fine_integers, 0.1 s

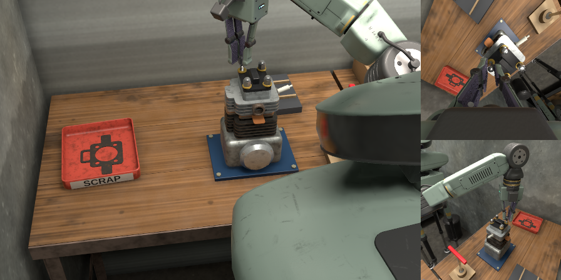R 748 -7 259, 0 0 -100, -82 -58 0, 13. Base. Camera -133 288 846, 73 -19 -66, -26 -97 -2
74807,-686,25876,-27876,14454,13,1331,0,0,0

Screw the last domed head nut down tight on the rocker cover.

74751,-698,25830,-27920,14394,2,689,-1,-1,-1
